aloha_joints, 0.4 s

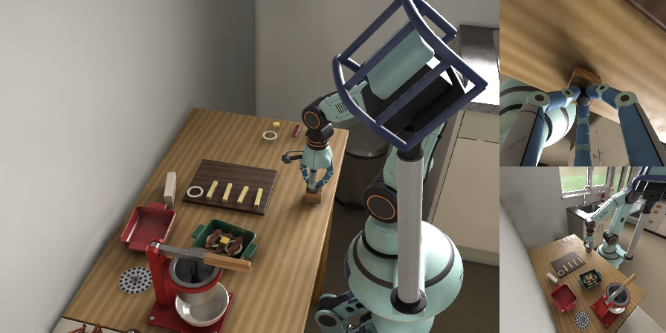R joints 23 -23 145 5 50 66, 180 -77 55, 0 1 -100, -5 -100 -1, 12, tips 0 -12 146, 12 7 146, -14 9 146. Torso joints 242. Base. Camera 73 1110 1122, 19 -74 -64, -97 -24 -1
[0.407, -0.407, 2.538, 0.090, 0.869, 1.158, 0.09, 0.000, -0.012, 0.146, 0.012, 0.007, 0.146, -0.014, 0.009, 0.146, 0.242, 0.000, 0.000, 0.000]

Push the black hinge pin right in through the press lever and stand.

[0.414, -0.451, 2.494, 0.086, 0.958, 1.160, 0.00, 0.000, 0.004, 0.137, -0.008, -0.005, 0.133, 0.006, -0.003, 0.133, 0.242, 0.000, 0.000, 0.000]
